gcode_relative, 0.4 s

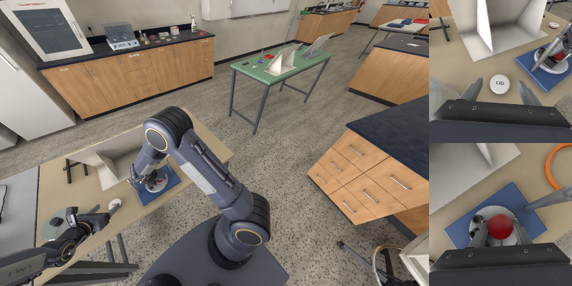R 506 -30 40, 30 -18 -94, -49 -87 1, 55. L 498 213 62, 65 -44 -62, -56 -83 0, 78. Base. Head -37 49. Camera 35 -46 742, 52 -40 -75, -61 -80 0

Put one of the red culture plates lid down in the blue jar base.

T1 G91 G1 X0.4 Y0.1 Z-0.8 A0.0 B0.0 C0.0 S70.2
T2 G91 G1 X0.0 Y0.0 Z0.0 A0.0 B0.0 C0.0 S78.8
